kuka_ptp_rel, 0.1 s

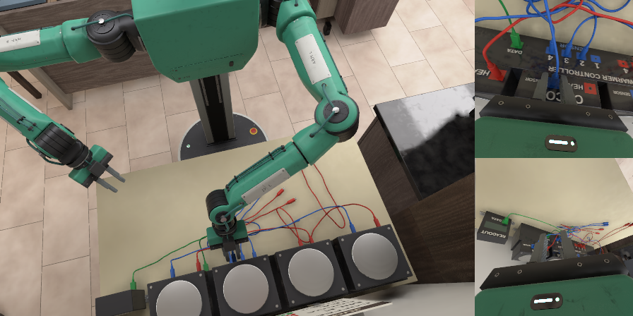R joints 79 95 -85 136 89 -55 -6, 426 -350 257, 35 36 -86, -72 69 0, 26. L joints 88 6 -109 80 57 -65 87, 693 -62 141, 52 -1 -86, 1 100 0, 22. Torso joints 759. Base. Camera 801 -32 1098, -40 5 -91, 23 97 -4

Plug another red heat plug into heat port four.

R: PTP_REL {A1 -0.41, A2 -1.69, A3 0.00, A4 0.11, A5 -0.66, A6 0.09, A7 0.37}
L: PTP_REL {A1 0.74, A2 0.38, A3 0.47, A4 1.65, A5 0.23, A6 -1.10, A7 0.61}
